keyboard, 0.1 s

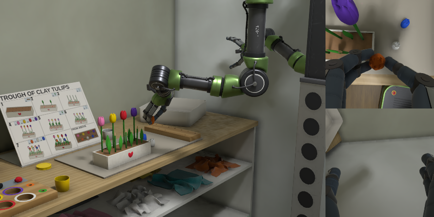R 353 238 2222, -60 12 79, -8 -99 9, 126, tips 0 -75 146, 12 74 147, -12 74 147. L -45 456 1712, -36 87 35, 68 -1 73, 16, tips 0 15 144, 12 -17 145, -12 -19 146. Base. Camera 611, 0 23 97, 100 0 0

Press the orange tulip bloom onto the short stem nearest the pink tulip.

L> a12 r4 s18 q2 x15
